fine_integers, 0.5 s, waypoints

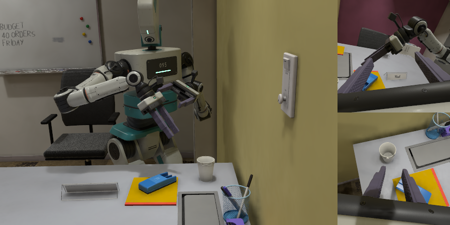R 496 -275 945, 53 25 -81, 36 -93 -5, 41. L 366 -163 1045, 30 -95 0, -84 -27 47, 106. Camera 1443 -1157 1381, -71 65 -26, 68 73 -4
49581,-27458,94481,-28042,-4991,-8917,4123,36645,-16261,104548,15505,-6376,10775,10600

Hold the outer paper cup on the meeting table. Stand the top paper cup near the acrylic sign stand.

58243,-24439,88792,-26781,-7350,-9916,2623,40453,-14339,95764,14724,-5500,13287,10200
